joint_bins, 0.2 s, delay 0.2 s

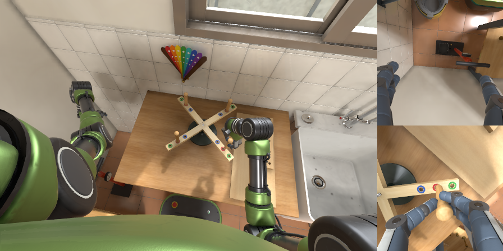R joints -13 -8 127 19 -86 152, 423 -110 195, -2 -3 -100, -71 -70 4, 4, tips 0 -11 144, 12 7 146, -12 14 147. L joints 41 33 50 -27 -113 -45, 442 594 63, 0 0 -100, -100 0 0, 126, tips 0 75 145, 12 -74 147, -12 -74 147. Torso joints 741. Camera 97 14 908, 46 9 -88, 19 -98 0

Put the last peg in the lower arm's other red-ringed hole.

127 128 128 128 128 129 0 128 128 128 128 128 128 128 127 128 128 128 127 128 128 128 255 128 128 128 128 128 128 128 128 128 128
